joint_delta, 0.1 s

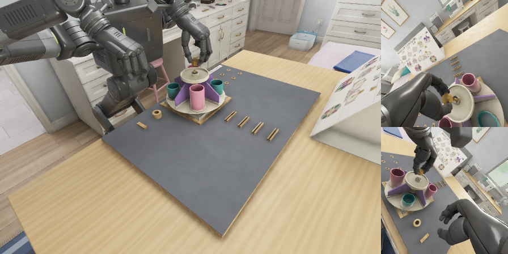R joints 136 76 -99 135 -83 73 -142, 358 -202 1071, 0 0 -100, 91 41 0, 15, tips 15 32 124, 24 62 125, 7 62 126, -10 41 66, -21 39 59. L joints 135 10 -102 108 91 -87 108, 415 6 1061, -1 0 -100, -97 -24 1, 21, tips 15 -27 124, 23 -62 126, 6 -63 125, -10 -42 56, -22 -41 51. Torso joints 235. Base. Camera 839 -500 1341, -51 55 -66, 76 65 -5

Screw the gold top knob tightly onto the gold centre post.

R500499500500500500501501t500500500i500500500m500500500r500500500l500500499 L488482494497486504524485t502486496i499509497m499506497r499498499l500500500 B500500500
